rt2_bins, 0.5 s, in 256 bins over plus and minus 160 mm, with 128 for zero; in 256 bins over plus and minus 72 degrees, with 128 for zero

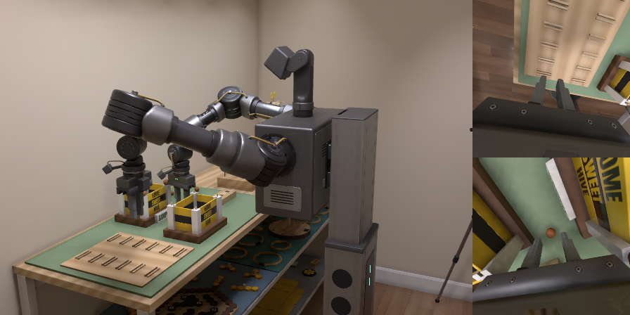R 575 -103 61, 0 0 -100, 97 -26 0, 37. L 455 325 191, 0 0 -100, 0 -100 0, 21. Base. Camera -464 1445 727, 44 -86 -25, -89 -45 -2

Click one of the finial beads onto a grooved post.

0 128 129 124 128 128 128 168 128 128 128 128 128 128 207 128 128 128
